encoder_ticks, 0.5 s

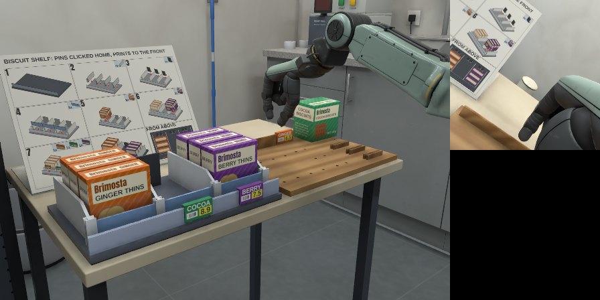R joints -14 8 102 6 -60 -6, 651 189 916, 21 9 -97, 91 34 23, 8, tips 19 37 148, 21 76 150, 8 52 90, -13 48 80. Torso joints 712. Base. Camera -266 564 1151, 92 -25 -31, -27 -96 -1
1883,2143,3203,2116,1368,1975,8,19,37,148,21,76,150,8,52,90,-13,48,80,712,0,0,2048

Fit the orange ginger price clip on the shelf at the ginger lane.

1991,2274,2947,2235,1474,1810,8,19,38,148,20,76,150,8,53,90,-13,48,80,712,0,0,2048
